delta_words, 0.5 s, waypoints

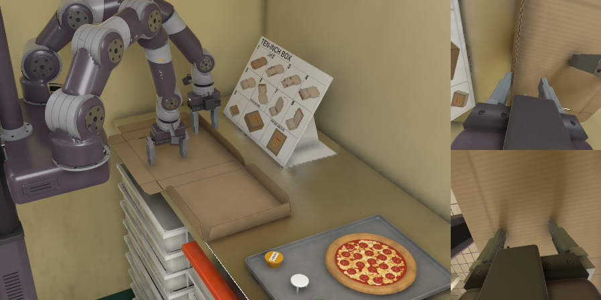R -182 880 1513, -10 98 18, 89 0 46, 94. L -69 840 1632, 1 100 0, -89 1 -46, 58. Base. Camera 1788, 0 49 87, 100 0 0

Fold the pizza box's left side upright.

R right 2 down 10 away 2 tipaway 0 open 1 L left 16 down 14 near 8 tipleft 1 close 18 B500500500
